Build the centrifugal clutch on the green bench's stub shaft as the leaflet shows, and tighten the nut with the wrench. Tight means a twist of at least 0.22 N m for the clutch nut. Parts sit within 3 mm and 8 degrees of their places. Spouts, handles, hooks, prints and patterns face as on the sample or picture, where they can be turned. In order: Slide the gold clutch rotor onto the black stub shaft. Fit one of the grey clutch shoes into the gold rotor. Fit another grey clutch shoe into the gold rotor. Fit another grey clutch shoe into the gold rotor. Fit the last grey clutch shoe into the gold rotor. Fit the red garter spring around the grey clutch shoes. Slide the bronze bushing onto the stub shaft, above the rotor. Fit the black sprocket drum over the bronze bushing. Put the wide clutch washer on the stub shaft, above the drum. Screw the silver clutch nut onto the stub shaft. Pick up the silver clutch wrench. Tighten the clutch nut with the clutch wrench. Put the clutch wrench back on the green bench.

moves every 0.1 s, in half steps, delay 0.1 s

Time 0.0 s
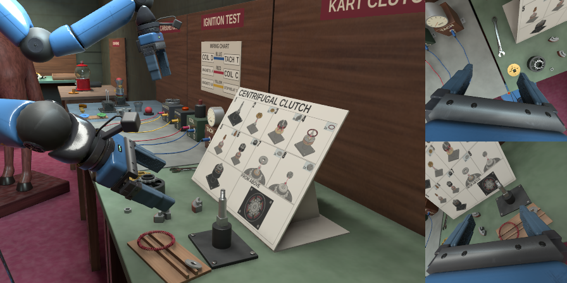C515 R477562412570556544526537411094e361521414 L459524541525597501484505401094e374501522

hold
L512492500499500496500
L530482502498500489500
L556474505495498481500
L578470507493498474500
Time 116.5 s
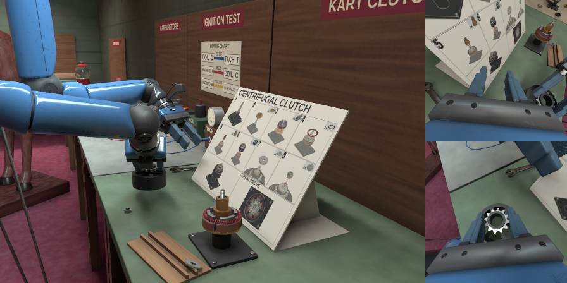C515 R458574483496566575600500506047e395517394 L485567503562557447435500424039e394526476

R555444434500532500500
R560452428500532500500
R559460424502532499500
R561462423502534499500
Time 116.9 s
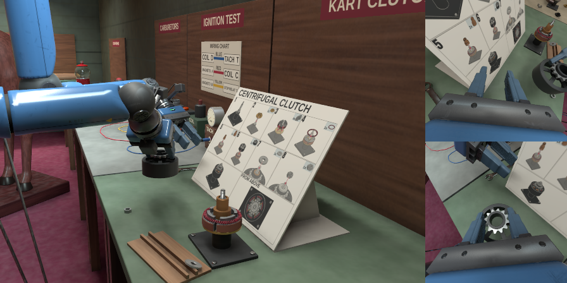C515 R470562468514566574598500481047e390520387 L485567503562557447435500424039e394526476

R560468421500534500500
R562470420499532498500
R562472420501532497500
R562474420502534499500
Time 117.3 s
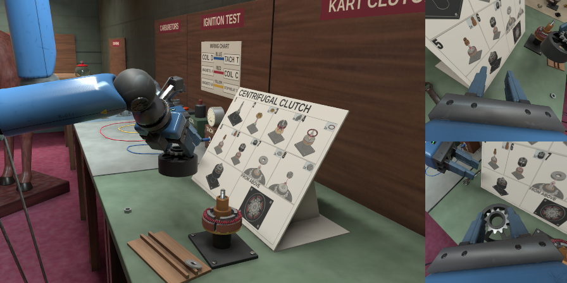C515 R483556450532566568590500457047e389521382 L485567503562557447435500424039e394526476

R562478417500534500500
R562480417500532500500
R561484418500532500500
R556490421499530498500
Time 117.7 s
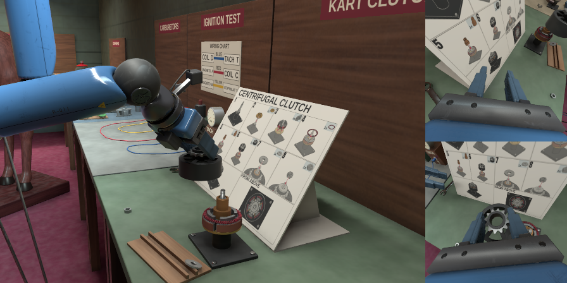C515 R497552432548566558577500436047e392521379 L485567503562557447435500424039e394526476

R542498438499524498500
R528504459500516500500
R514504481
hold
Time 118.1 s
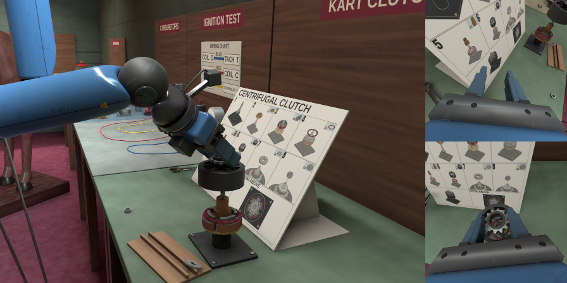C515 R506552420557566549566500425047e394520377 L485567503562557447435500424039e394526476

hold
hold
hold
R498508501
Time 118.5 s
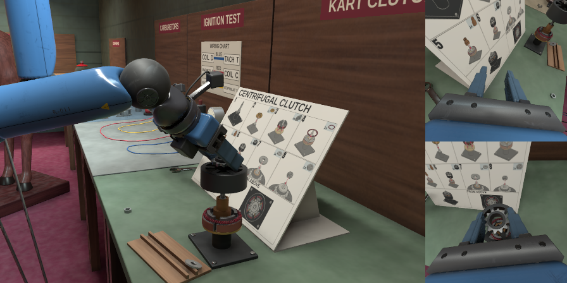C515 R506552420557566549566500425047e394520377 L485567503562557447435500424039e394526476

R497520502
R497530502
R497536499
R499536498
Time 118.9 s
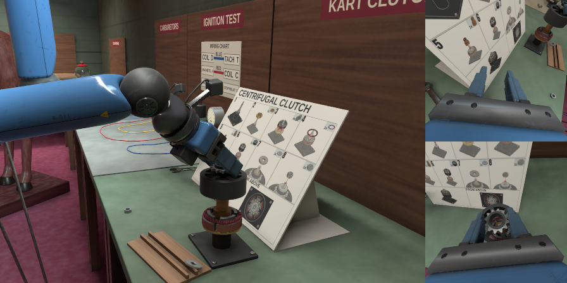C515 R506558420557566549566500425047e393520378 L485567503562557447435500424039e394526476

R499532498
R498524501
R498516501
R499506498
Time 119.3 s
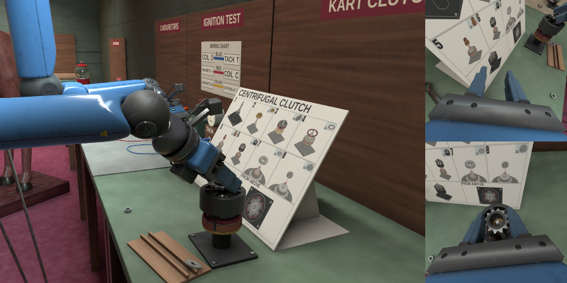C515 R505565420557566549566500425047e393520378 L485567503562557447435500424039e394526476

hold
hold
hold
R498500501500502500500
R498504501
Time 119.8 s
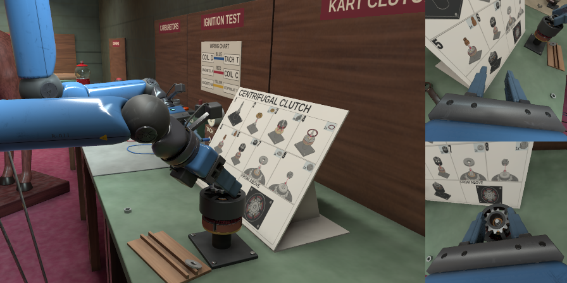C515 R506565420557566549566500425047e393520378 L485567503562557447435500424039e394526476

R499508498
R499508498
R500508500
R500508500
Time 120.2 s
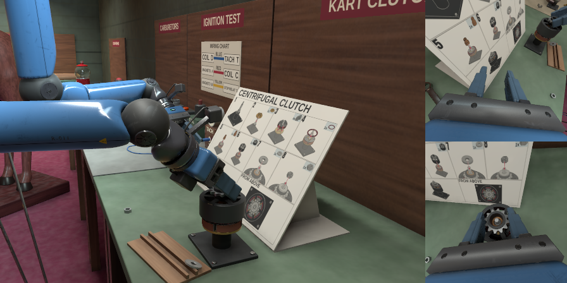C515 R505568420557566549565500424047e394520378 L485567503562557447435500424039e394526476

R499508498
R497508499
R498510501
R498510501
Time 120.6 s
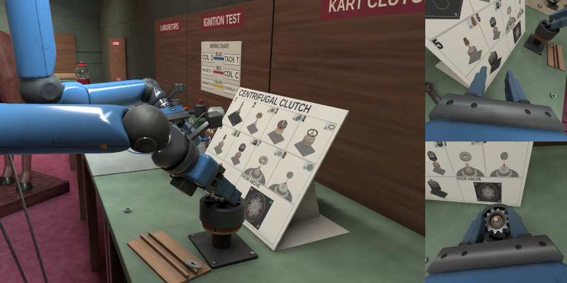C515 R505570420557566549565500424047e394520378 L485567503562557447435500424039e394526476

R499508498
R499508498
R499506498
hold
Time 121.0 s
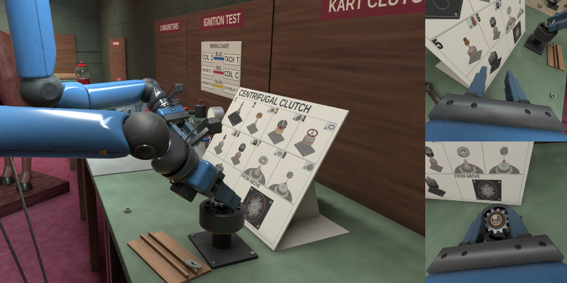C515 R506573420557566549565500424047e394520378 L485567503562557447435500424039e394526476

hold
R498500501500500500515
hold
hold
hold
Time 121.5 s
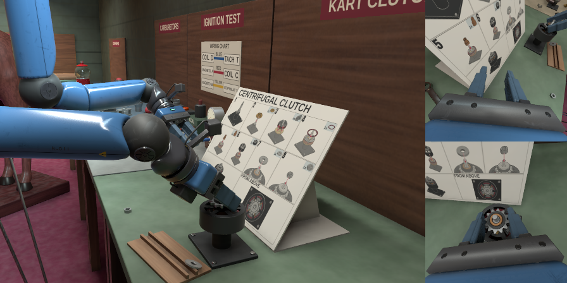C515 R506573420557566549565500424051e394520378 L485567503562557447435500424039e394526476

hold
hold
R500498500
R500486500
R499472498
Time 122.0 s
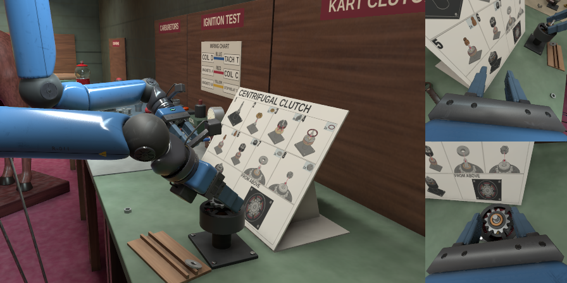C515 R505572420557566549565500424062e394520378 L485567503562557447435500424039e394526476

R497462495498500501500
R493458490
R485476474496502505500
R473502456494504509500
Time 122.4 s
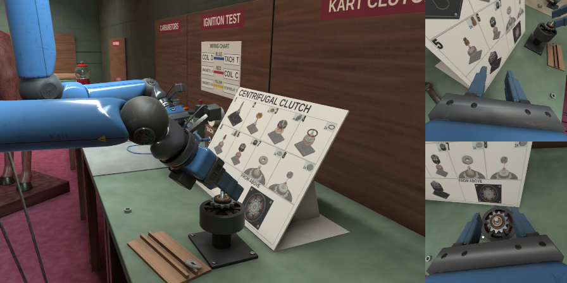C515 R504564418557567548565499424062e392521377 L485567503562557447435500424039e394526476

R464532443492504510500
R461554439491504511500
R465568444491504511500
R471572454491504511500
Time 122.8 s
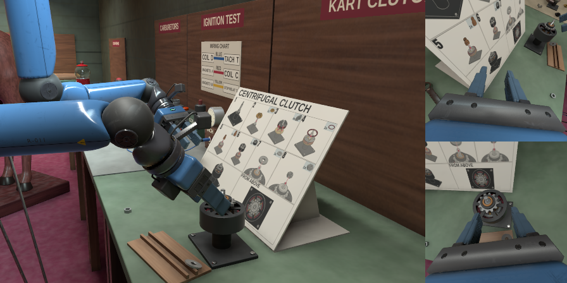C515 R497573406552574542563500422062e386523374 L485567503562557447435500424039e394526476

R480566467492504510500
R489550483494504506500
R494526492495502503500
R498508497
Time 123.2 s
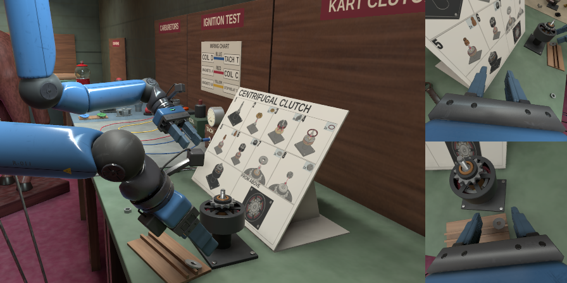C515 R493586400549579537561500420062e386523374 L485567503562557447435500424039e394526476

hold
hold
R500498500500500500482
hold
hold
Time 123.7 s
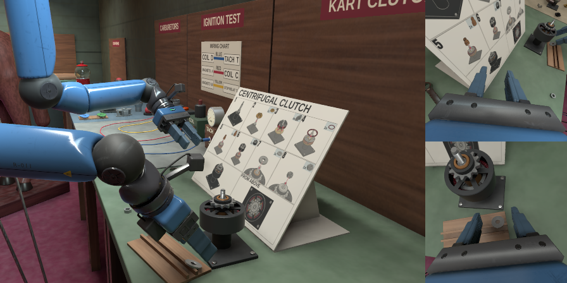C515 R493586400548580536561499420062e386523374 L485567503562557447435500424039e394526476

hold
hold
hold
R498502501
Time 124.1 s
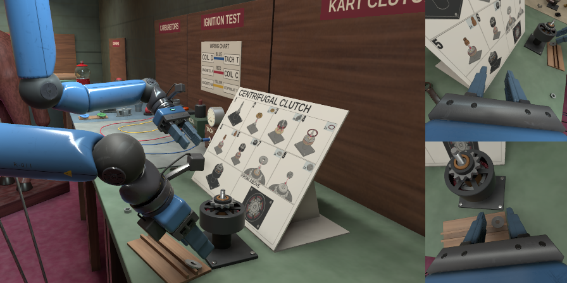C515 R493586400548580536561499420044e386523374 L485567503562557447435500424039e394526476

R498512501503500501500
R498522501
R500524500
R500524500
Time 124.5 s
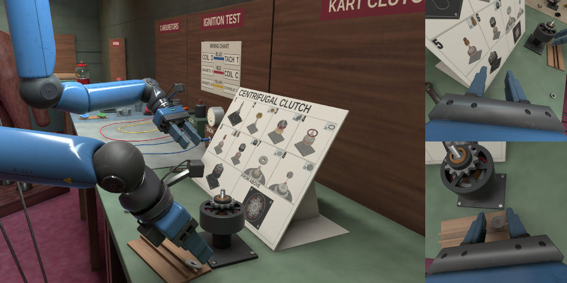C515 R493590400548579537561500420044e387522374 L485567503562557447435500424039e394526476

R500520500
R500514500
R500506500
hold
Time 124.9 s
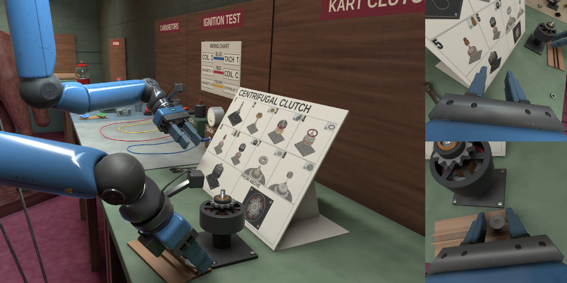C515 R493593400548579537561500420044e388522374 L485567503562557447435500424039e394526476

R500500500
hold
R500500500501500502485 L500500500500500500491
hold
R500498500500500500500
hold
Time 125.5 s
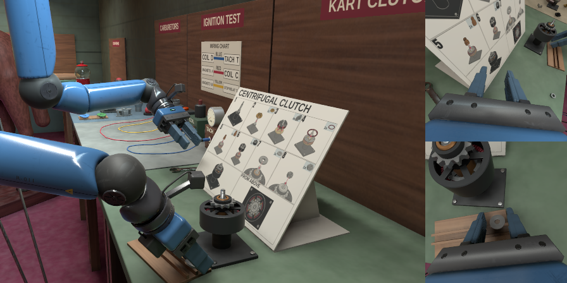C515 R493593400548580537561501420038e389522374 L485567503562557447435500424031e394526476

hold
hold
R500498500500500500496 L499498498
R500486500 L496494491504504507500
R500470500 L493494478511508512500
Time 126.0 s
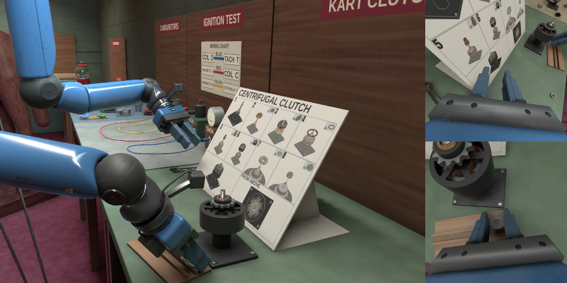C515 R493593400548580537561501421031e388522374 L485567502562558447435500424030e393526476

R501448502504500495500 L481508455523516523500
R504428507508502487500 L470526434534522533500
R509414513512504482500 L457538425538524535500
R516408520515502480500 L447544425538524532500
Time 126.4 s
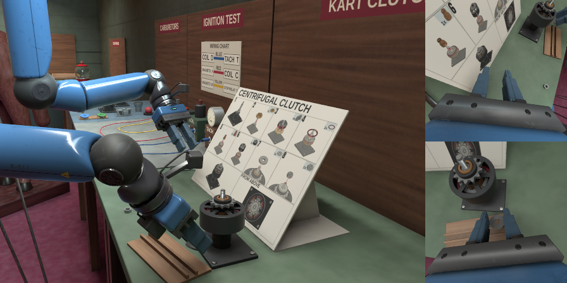C515 R494580401553575540560500420031e383524373 L480570491541578454425500434030e389526473

R524412535517502479500 L441542427536524529500
R531424549516504477500 L436540430534522525500
R537446562516504477500 L432538432532518522500
R541468564514504478500 L431536433531518518500
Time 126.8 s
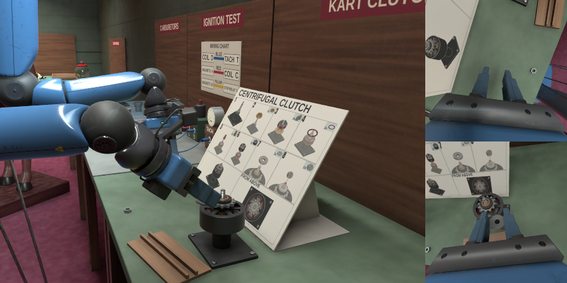C515 R499562410565560546558500418031e382524374 L466580475516595473415500447030e378525472

R532494551512502482500 L429536434530518516500
R520510533509502489500 L431536438527516515500
R508512516504502495500 L444532449522512512500
L460524462516510509500
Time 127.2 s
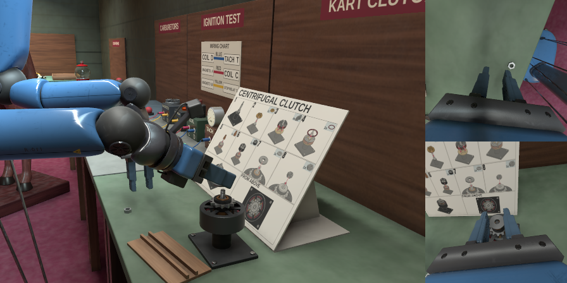C515 R505561420572549549556501417031e385523376 L452587461503600494409500458030e371524480

L478514481508506504500
L494504494
hold
hold
